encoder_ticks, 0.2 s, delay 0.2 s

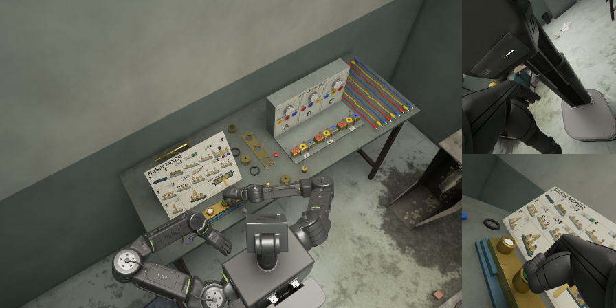R joints 41 48 -68 118 21 -41 47, 486 -63 85, 22 26 -94, 79 52 33, 0, tips 30 36 66, 15 38 104, 5 34 54, -9 32 49, -19 31 46. L joints 116 44 -118 133 136 -62 -86, 263 100 220, 1 0 -100, 89 45 1, 78, tips 12 7 104, 18 -82 106, 4 -85 105, -10 -85 102, -24 -85 87. Torso joints 790. Base. Camera -209 191 1692, 48 -22 -85, -53 -85 -8
2513,2593,1275,3395,2292,1579,2585,0,30,36,66,15,38,104,5,34,54,-9,32,49,-19,31,46,3367,2547,701,3565,3597,1344,1072,78,12,7,104,18,-82,106,4,-85,105,-10,-85,102,-24,-85,87,790,0,0,2048

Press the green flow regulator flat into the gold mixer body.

2499,2581,1273,3371,2276,1595,2584,0,31,36,66,14,42,105,5,34,54,-9,32,50,-18,31,46,3367,2547,700,3565,3597,1344,1072,78,12,7,104,18,-85,105,4,-85,105,-10,-85,102,-23,-85,88,790,0,0,2048
